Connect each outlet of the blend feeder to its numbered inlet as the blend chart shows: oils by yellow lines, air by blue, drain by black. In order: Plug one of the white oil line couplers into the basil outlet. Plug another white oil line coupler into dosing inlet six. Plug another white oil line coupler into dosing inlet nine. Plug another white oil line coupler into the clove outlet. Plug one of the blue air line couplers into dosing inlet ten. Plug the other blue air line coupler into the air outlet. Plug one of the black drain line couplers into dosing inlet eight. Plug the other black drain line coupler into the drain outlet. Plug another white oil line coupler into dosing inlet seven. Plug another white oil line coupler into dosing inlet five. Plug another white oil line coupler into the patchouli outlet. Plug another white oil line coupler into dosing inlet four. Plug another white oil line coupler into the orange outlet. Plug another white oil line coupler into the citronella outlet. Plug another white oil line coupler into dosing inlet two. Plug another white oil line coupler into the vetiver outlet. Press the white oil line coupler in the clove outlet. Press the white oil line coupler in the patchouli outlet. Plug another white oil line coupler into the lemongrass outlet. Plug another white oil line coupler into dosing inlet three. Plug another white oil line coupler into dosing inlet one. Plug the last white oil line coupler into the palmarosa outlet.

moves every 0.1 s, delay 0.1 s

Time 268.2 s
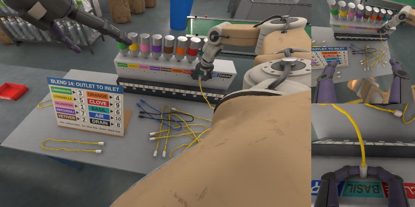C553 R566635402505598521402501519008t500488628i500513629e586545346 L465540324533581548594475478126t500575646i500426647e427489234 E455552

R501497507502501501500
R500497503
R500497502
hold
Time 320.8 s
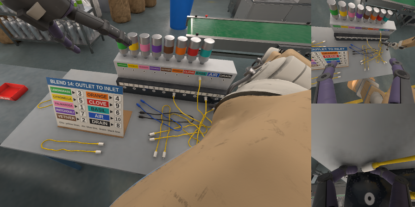C553 R600678378509585553404493528025t500480629i500521631e592562336 L465540324533581548594475478126t500575646i500426647e427488232 E455552

R502502490494518499500t500496503
R502502490494518499500t500496503e492500506
R501501490495518500500
R500501490496518502500
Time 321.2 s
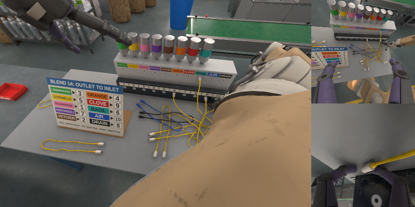C553 R601678375523588542414499551026t500479630i500521631e591560338 L465540324533581548594475478126t500575646i500426647e427488232 E455552

R500502490496518503500
R500502490496518503500
R499501492496517503500
R499501493497516503500
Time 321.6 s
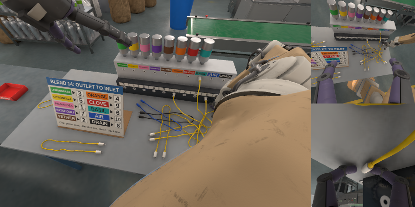C553 R602679372530590531430499571026t500479630i500521631e589560339 L465540324533582548594475478126t500575646i500426647e427488232 E455552

R498502493497515503500
R498502493497514503500i500499500
R498501494498509502500
hold
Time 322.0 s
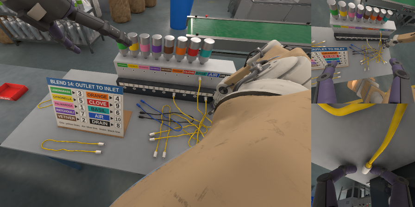C553 R602679370532593520447500585026t500478630i500521630e588560339 L465540324533581548594475478126t500575646i500426647e427488232 E455552

hold
hold
R494501497498506505500
R491501497496512509500t500503501i500495500
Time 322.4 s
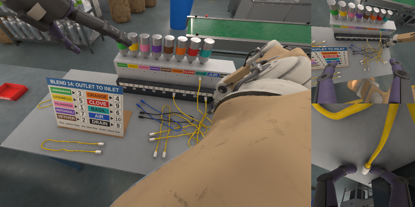C553 R602679370532593518450500586026t500478630i500521630e588560339 L465540324533581548594475478126t500575646i500426647e427488232 E455552

R492500498497510508500t500504500
Rt500504500i500495500
Rt500503500i500495500
hold
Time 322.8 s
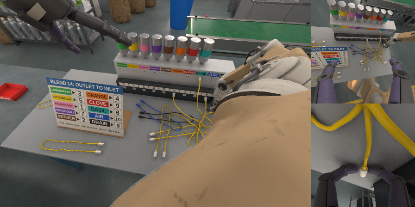C553 R599679369525596511460500592018t500482630i500516630e588560340 L465540324533581548594475478126t500575646i500426647e427488232 E455552

Rt500503501i500496501
Rt500503501i500501501
Rt500505497i500490495
Rt500511492i500480486
Rt500516488i500472478
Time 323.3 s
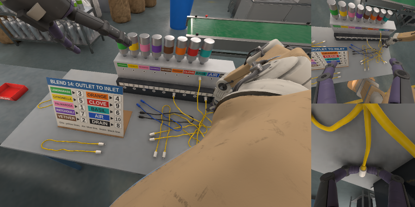C553 R599679369525596511460500592012t500485630i500513630e588560340 L465540324533581548594475478126t500575646i500426647e427488232 E455552

Rt500513492i500478485
Rt500511495i500482490
R500498498500500500500t500507498i500488495
Rt500507497
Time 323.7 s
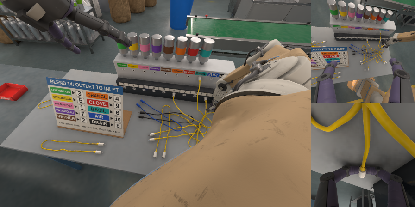C553 R599679369525596511460500592008t500486628i500511628e588560339 L465540323533582548594475478126t500575646i500426647e427488232 E455552

hold
Rt500509495i500484491
Rt500511493i500481488
R500495499500499500500t500514492i500477485
R499473498500497499500t500516490i500475482
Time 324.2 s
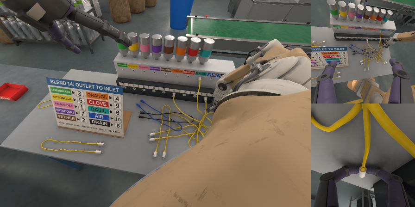C553 R599679369525596511460500592009t500485629i500511629e588560340 L465540324533581548594475478126t500575646i500426647e427488232 E455552

R496448496501493499500t500513493i500480487
R490436490501487498500t500509495i500485491
R483437484501483498500t500510495i500483490
R475441479501481498500t500512493i500481487
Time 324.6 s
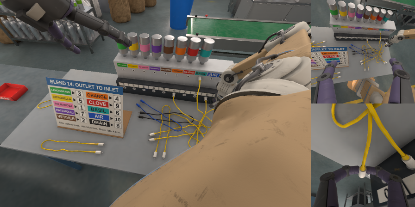C553 R597662368525596515451500587008t500485629i500511629e595545337 L465540323533582548594475478126t500575646i500426647e426488231 E455552

R469446478502480497500t500514492i500478485e515472483
R460451484502478497500t500516490i500476482e509483488
R455458494502478497500t500517489i500474480
R451469509502478497500
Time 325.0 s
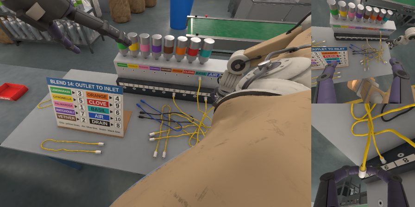C553 R584640361523594525428499569008t500486629i500511629e601532331 L465540324533582548594475478126t500575646i500426647e427488232 E455552

R446479524503479498500
R444486532503480498500
R446490534503480498500
R452495538503479499500
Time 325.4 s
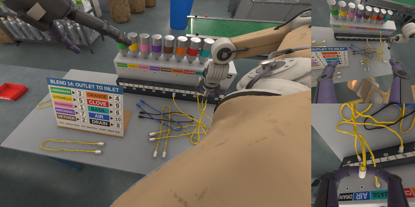C553 R562630369517592535410500544008t500486629i500511629e595539337 L465540324533582548594475478126t500575646i500426647e427488232 E455552

R461502543504479499500
R479512550504484499500
R494518552503490500500
R503513534502495500500
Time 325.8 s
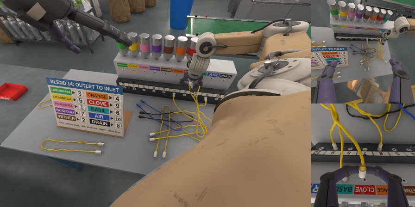C553 R547632388508591541402501518008t500486629i500511629e587547343 L465540324533581548594475478126t500575646i500426647e427488232 E455552

R503504512
hold
Rt500516490i500476483
Rt500512492i500480487
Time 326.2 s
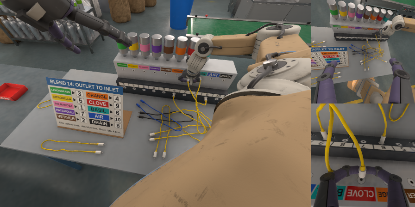C553 R547636397506590543401501513008t500486629i500510629e586549343 L465540323533582548594475478126t500575646i500426647e427488231 E455552

R500498499t500509495i500485492
Rt500507496i500488494
hold
hold
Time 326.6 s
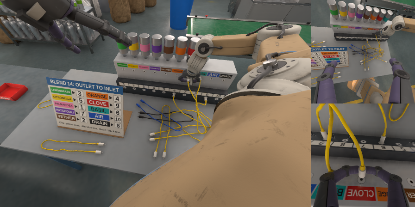C553 R547636397506590543401501514009t500485629i500511630e586549343 L465540324533581548594475478126t500575646i500426647e427488232 E455552

hold
hold
hold
hold
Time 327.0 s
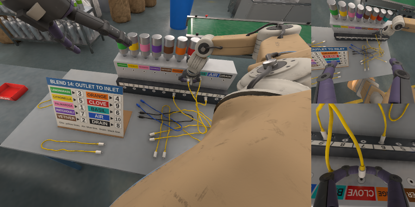C553 R547636397506590543401500514009t500485629i500510630e586549344 L465540323533581548594475478126t500575646i500426647e427488232 E455552

hold
hold
hold
hold
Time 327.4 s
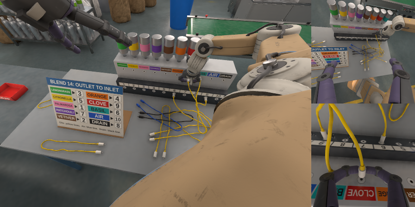C553 R547636397506590543401500514009t500485629i500510630e586549343 L465540323533582548594475478126t500575646i500426647e427488232 E455552

hold
hold
hold
hold
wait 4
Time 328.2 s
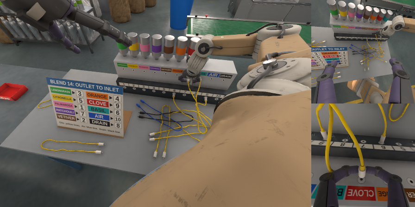C553 R547636397506590543401500514009t500485629i500510630e586549344 L465540323533581548594475478126t500575646i500426647e427488232 E455552

hold
R500497501498501501500
R501497505496502501500
R501497508497502501500
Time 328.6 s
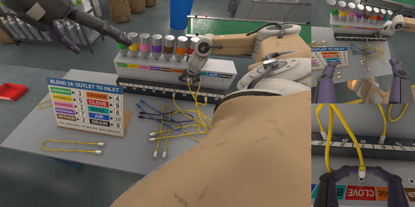C553 R547636398506591541401500515009t500485629i500510630e586549344 L465540323533581548594475478126t500575646i500426647e427488232 E455552

R502497509
R502497508500501500500t500509495
R501498506
R501497507t500510494i500486492
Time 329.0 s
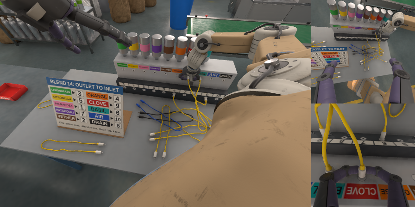C553 R548636401506592539401500516009t500485629i500511630e584550345 L465540323533581548594475478126t500575646i500426647e427488232 E455552

R502497508t500512493i500483490
R502497509t500514491i500480487
R502498510t500515491i500478485
R501497510t500516490i500476482
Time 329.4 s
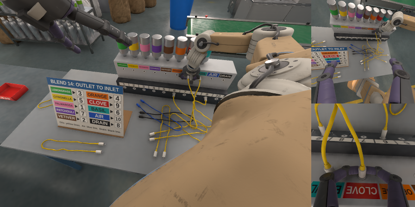C553 R548636404506592539401500516008t500485628i500510629e583551346 L465540324533581548594475478126t500575646i500426647e427488233 E455552

R501496507t500517489i500474481
R501496504t500517490i500474481
R500496501
R500496500
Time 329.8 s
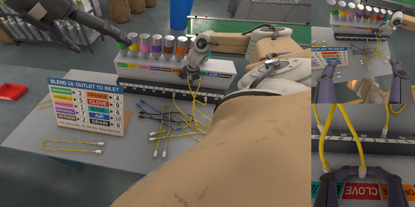C553 R548636405506592539401500516007t500486628i500510629e583551346 L465540324533581548594475478126t500575646i500426647e427488233 E455552

R500496500
hold
hold
R500498498
